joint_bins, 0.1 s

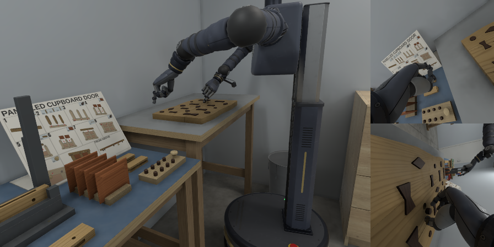R joints 79 73 -119 130 35 -12 -25, 404 -176 885, 63 10 -77, -14 99 1, 18, tips 15 24 124, 15 70 125, 7 43 74, -10 40 66, -21 40 59. L joints 60 82 -71 130 51 -61 54, 449 315 966, -2 1 -100, -100 5 2, 0, tips 33 -78 95, 29 -110 121, 5 -40 64, -10 -37 59, -22 -37 55. Torso joints 724. Base. Camera 92 1173 1133, 30 -91 -27, -95 -30 -5

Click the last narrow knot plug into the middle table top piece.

160 116 100 123 177 130 104 46 128 128 128 128 128 128 128 128 128 128 128 128 128 128 128 127 119 128 133 122 119 135 0 128 128 128 128 128 128 128 128 128 128 128 128 128 128 128 128 128 128 128
